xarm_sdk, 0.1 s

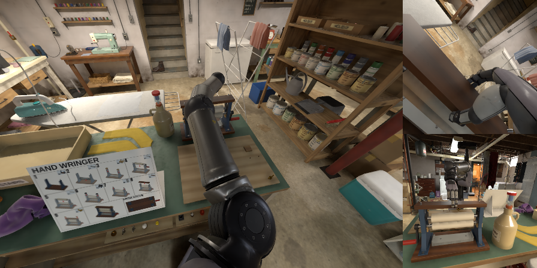R 465 -676 245, 5 -5 -100, 72 -69 7, 59, tips 12 4 105, 20 75 105, 5 75 105, -8 36 47. Base. Head -56 46. Camera 96 -70 681, 39 -58 -72, -83 -56 0
arm.set_servo_cartesian([465.2, -676.3, 244.6, 175.8, -0.1, 46.5])
arm.set_gripper_position(618)
arm.move_thumb(12.2, 3.7, 104.5)
arm.move_index(19.9, 74.9, 105.3)
arm.move_middle(5.4, 75.0, 105.3)
arm.move_ring(-8.3, 35.8, 46.7)
base.move(0.0, 0.0, 0.0)
head.move(-55.8, 45.6)

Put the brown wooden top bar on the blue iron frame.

arm.set_servo_cartesian([465.2, -676.3, 244.4, 175.8, -0.1, 46.5])
arm.set_gripper_position(754)
arm.move_thumb(12.2, -3.4, 104.5)
arm.move_index(19.9, 81.0, 105.3)
arm.move_middle(5.4, 81.1, 105.3)
arm.move_ring(-8.3, 34.3, 51.2)
base.move(0.1, 0.1, 0.0)
